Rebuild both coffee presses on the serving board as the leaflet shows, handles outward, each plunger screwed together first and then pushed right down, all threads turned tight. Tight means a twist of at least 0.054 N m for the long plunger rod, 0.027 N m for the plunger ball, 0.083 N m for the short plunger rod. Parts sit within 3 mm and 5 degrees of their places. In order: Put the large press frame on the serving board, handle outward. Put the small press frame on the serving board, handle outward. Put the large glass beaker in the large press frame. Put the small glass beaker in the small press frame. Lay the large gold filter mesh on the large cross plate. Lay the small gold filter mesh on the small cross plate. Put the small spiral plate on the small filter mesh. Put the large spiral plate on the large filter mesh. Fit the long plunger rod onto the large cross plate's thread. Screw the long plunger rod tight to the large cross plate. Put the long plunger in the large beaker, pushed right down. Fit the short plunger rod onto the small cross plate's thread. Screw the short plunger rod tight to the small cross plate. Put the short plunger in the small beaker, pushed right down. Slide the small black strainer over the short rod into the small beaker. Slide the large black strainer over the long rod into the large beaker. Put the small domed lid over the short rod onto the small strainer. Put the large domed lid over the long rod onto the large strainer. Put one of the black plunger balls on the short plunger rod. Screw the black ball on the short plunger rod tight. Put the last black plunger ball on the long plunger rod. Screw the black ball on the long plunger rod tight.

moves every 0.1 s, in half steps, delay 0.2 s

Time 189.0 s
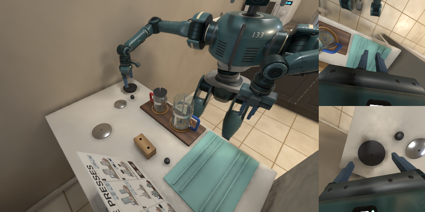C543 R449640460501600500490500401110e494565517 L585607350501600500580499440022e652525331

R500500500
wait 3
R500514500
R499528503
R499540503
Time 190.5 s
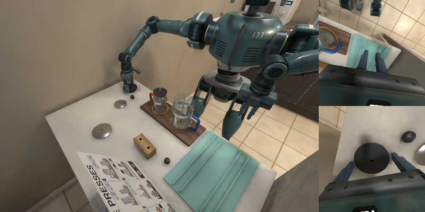C543 R449652460501600500489500401110e491564513 L585607350501600500580499440022e652525331

hold
hold
hold
hold
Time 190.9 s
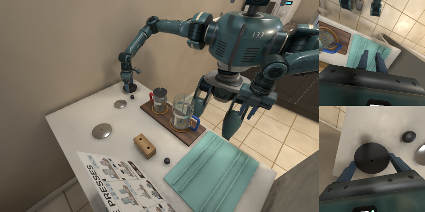C543 R449652460501600500489500401097e491564513 L585607350501600500580499440022e652525331

R500478500
R503454496
R516426480
R532406458
R549404438
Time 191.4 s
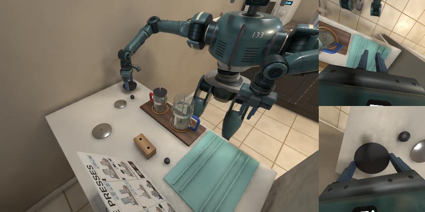C543 R449645460501600500489500401097e492564515 L585607350501600500580499440022e652525331

R561412427
R567420417
R569426413
R571434412
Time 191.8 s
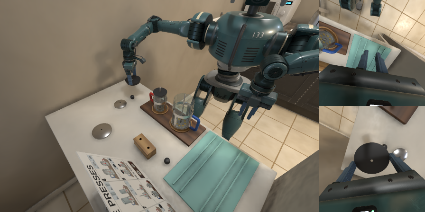C543 R460625446501600500490500401097e492564515 L585607350501600500580499440022e652525331

R575436410
R574438409
R576440408
R576444408e465458408
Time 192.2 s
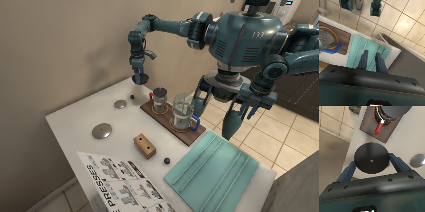C543 R475611428501600501490501401097e485560504 L585607350501600500580499440022e652525331

R577448407e471452395
R576448405e479452389
R578452404e489452386
R577456402e500452385
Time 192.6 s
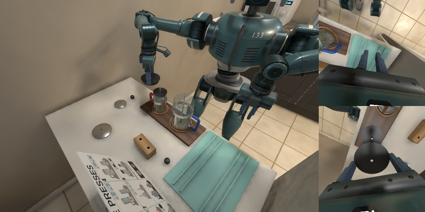C543 R491599408500600501490501401097e477551484 L586607350501600500580499440022e652525331

R580460403e511454381
R575470410499500498500e518464393
R563484423e522474409
R540498452
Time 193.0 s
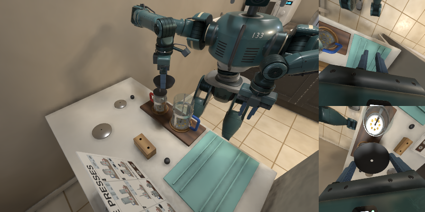C543 R508590388500600502489502401097e476541459 L585607350501600500580499440022e652525331

R516506478
R502506495
hold
hold
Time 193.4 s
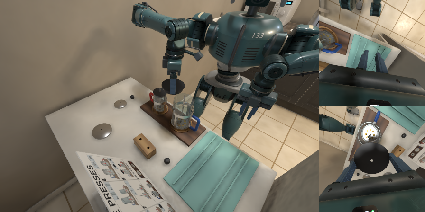C543 R515590379501600501489501401097e479537445 L586607350501600500580499440022e652525331

hold
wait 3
R524502499
R550506496
R567518494
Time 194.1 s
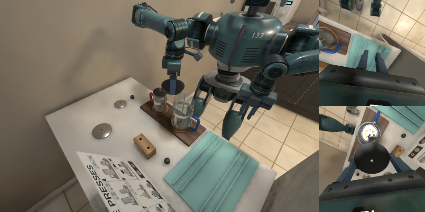C543 R515590379501600501489501401097e479538445 L585607350501600500580499440022e652525331

R566528492
R543536495
R515536499
R500530500
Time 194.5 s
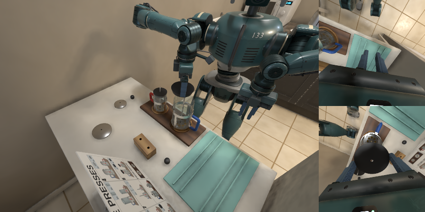C543 R527593378500600501489501401097e482537438 L586607350501600500580499440022e652525331

R498524501
R500522500
R500524500
R500524500e499504498
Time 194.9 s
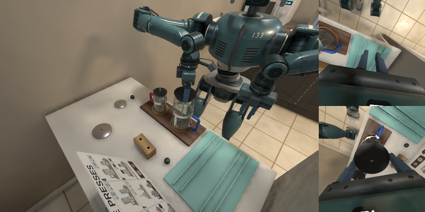C543 R528600378501600501489501401097e482540436 L585607350501600500580499440022e652525331

R500522500
R500522500
R500526500
R500518500
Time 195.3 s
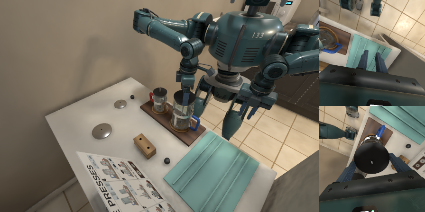C543 R528605378501600501489501401097e481542436 L585607350500600500580499440022e652525331

R500506500
hold
hold
R500504500502500499513
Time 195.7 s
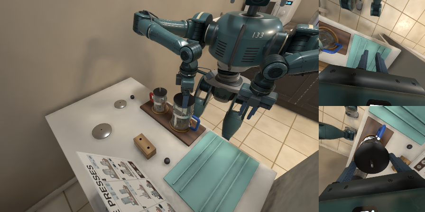C543 R528608378501600501489501401097e481543435 L586607350500600500580499440022e652525331

hold
hold
hold
R498492501
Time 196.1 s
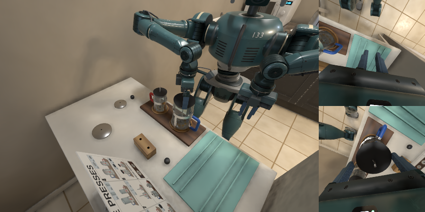C543 R529608378501600501489501401110e481543435 L586607350500600500580499440022e652525331

R498472501
R483462507500500500482
R455468522500498500500
R420488538500496500500
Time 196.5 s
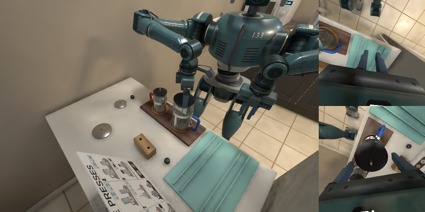C543 R528605378501600501489501401110e481542436 L585607349501600500580499440022e652525331

R393508550500496500500e472518596
R379524558501494502500e475526606
R377532559501494502500e484528602
R379538558501494502500
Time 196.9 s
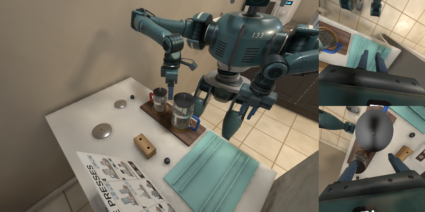C543 R510603386501600500492501400092e477544450 L585607350501600500580499440022e652525331

R379540558500494500500
R379544558500492500500
R381546557501492502500
R382550556501492502500
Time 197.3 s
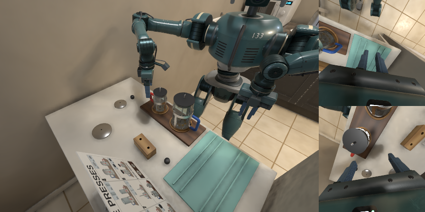C543 R485611399502600500497500400092e474550471 L586607350500600500580500440022e652525331

R383554553501494502500
R388560553501494502500e504512520
R389566552501494502500
R402572545498494501500
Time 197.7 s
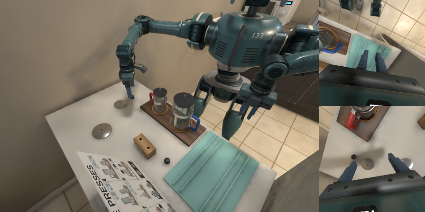C543 R460622410502600500502500400092e476556482 L585607350500600500580500440022e652525331

R419578536498494501500
R447566524
R475540509
R495516498
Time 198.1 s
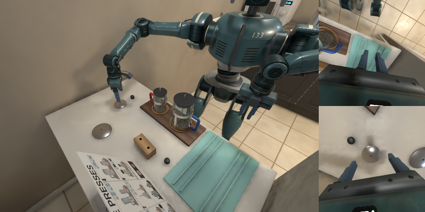C543 R440638420502600500506500400092e476560482 L585607350501600500580499440022e652525331

hold
hold
hold
R500500500
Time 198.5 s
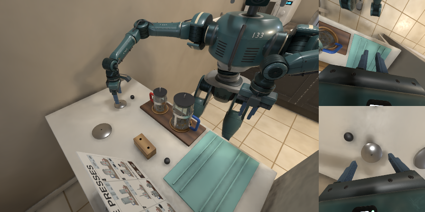C543 R439641420501600500506500400092e475561481 L586607350501600500580499440022e652525331

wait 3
R500518500
R500536500
R501550502503500501500
R498554501
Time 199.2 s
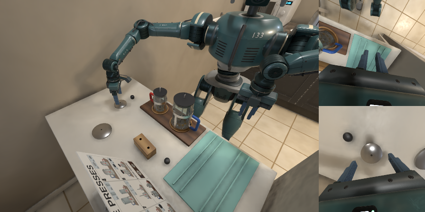C543 R439644420501600500506499400092e475562480 L586607350500600500580499440022e652525331

R500546500
R500530500
R500512500
R500504500
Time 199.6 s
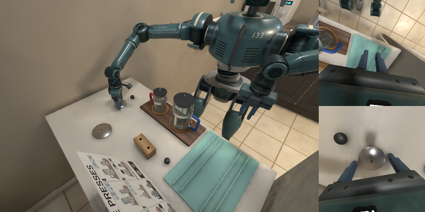C543 R439654420501600501506501400092e475565477 L585607350501600500580499440022e652525331

hold
hold
R500498500500500500479
hold
hold
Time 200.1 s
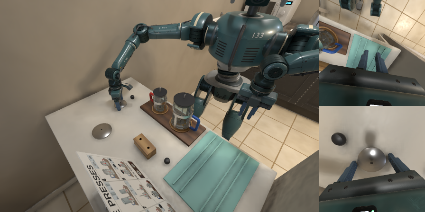C543 R439655420501600501506501400092e475566476 L585607350501600500580499440022e652525331

hold
hold
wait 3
R500484500
R502462499
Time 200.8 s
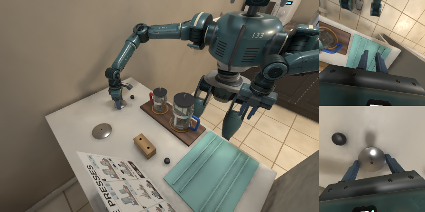C543 R439655420501600501506501400076e475565476 L585607350501600500580499440022e652525331

R515430494
R534408491e504468534
R553400485e507468535 Le500496500
R569404481e509474529
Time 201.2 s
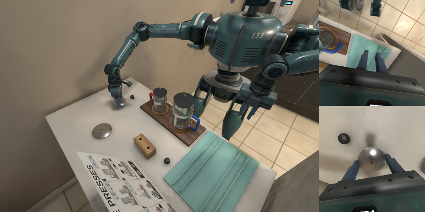C543 R440647420501600500506500400076e475563479 L585607350501600500580499440022e652525331

R578412477
R586414475
R591418474
R594424473
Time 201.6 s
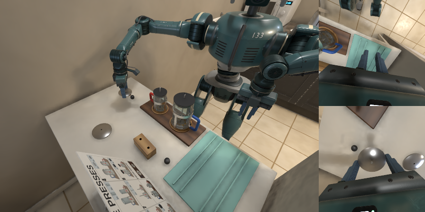C543 R453627416500600500506500400076e477557486 L586607350501600500580499440022e652525331

R598432471
R599438470
R591454472e495476469
R578474477e496478466
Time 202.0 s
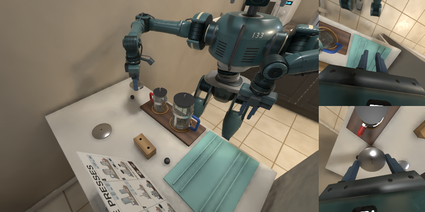C543 R473610410500600501506501400076e477554485 L585607350501600500580499440022e652525331

R549494485
R521506493
R506508499
hold
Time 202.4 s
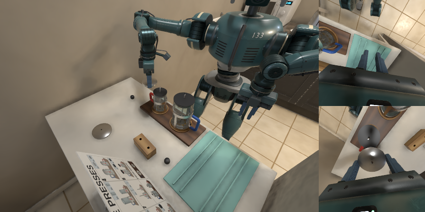C543 R489604406500600501506501400076e476550479 L586607349500600500580499440022e652525331

hold
hold
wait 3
R519502501
R541506501
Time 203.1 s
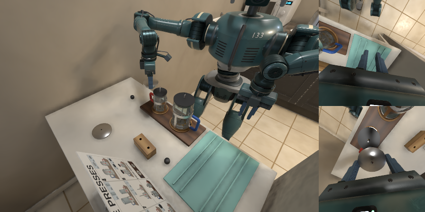C543 R490605406501600501506501400076e476551479 L585607350501600500580499440022e652525331

R556514502
R556524504
R536526504
R514524501
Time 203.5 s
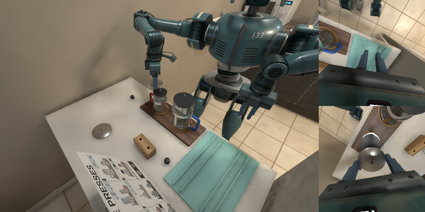C543 R497606406500600501506501400076e475550478 L586607350501600500580499440022e652525331

R502532499
R500542500
R500538500
R500526500
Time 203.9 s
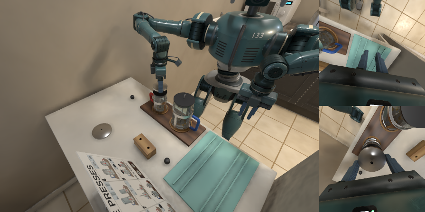C543 R502612407501600501506501400076e475552476 L585607350501600500580499440022e652525331

R500512500
hold
R500500500
hold
